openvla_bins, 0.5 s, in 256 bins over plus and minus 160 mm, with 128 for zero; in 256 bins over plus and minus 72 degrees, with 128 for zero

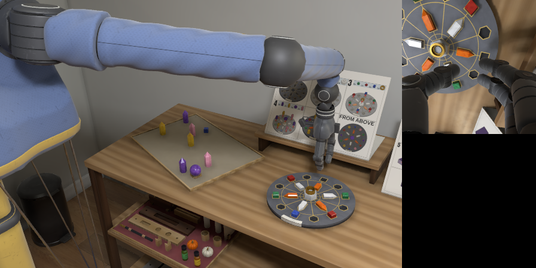R 422 94 1540, 8 87 48, 47 -46 76, 30, tips 0 -27 177, 15 26 178, -15 25 178. Base. Camera 981, -7 -87 -48

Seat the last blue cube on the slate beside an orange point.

67 85 182 126 101 114 50 128 128 128 128 128 128 128 128 128 128 128 128
